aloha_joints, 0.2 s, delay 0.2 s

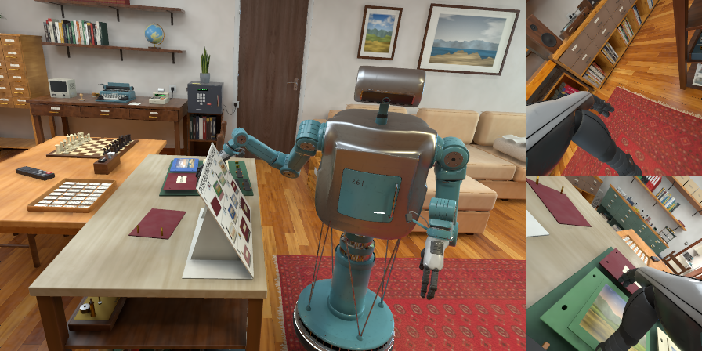R joints -32 14 92 123 50 -86 7, 80 -640 835, 0 0 -100, 45 -90 0, 96, tips 15 -26 115, 21 120 116, 4 120 117. L joints 6 11 -13 144 1 -108 17, 368 195 760, -17 0 -99, -99 0 17, 96, tips 15 12 123, 21 -106 124, 4 -106 125. Torso joints 199. Base. Camera 1320 -59 1388, -90 -26 -36, -30 95 6
[0.104, 0.185, -0.226, 2.511, 0.023, -1.882, 0.298, 1.00, 0.015, 0.012, 0.123, 0.021, -0.106, 0.124, 0.004, -0.106, 0.125, -0.550, 0.241, 1.613, 2.141, 0.879, -1.499, 0.126, 1.00, 0.015, -0.026, 0.115, 0.021, 0.120, 0.116, 0.004, 0.120, 0.117, 0.199, 0.000, 0.000, 0.000]

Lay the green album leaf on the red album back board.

[0.104, 0.185, -0.227, 2.511, 0.023, -1.882, 0.298, 1.00, 0.015, 0.012, 0.123, 0.021, -0.106, 0.124, 0.004, -0.106, 0.125, -0.535, 0.208, 1.582, 2.152, 0.853, -1.474, 0.120, 1.00, 0.015, -0.026, 0.115, 0.021, 0.120, 0.116, 0.004, 0.121, 0.117, 0.199, 0.000, 0.000, 0.000]
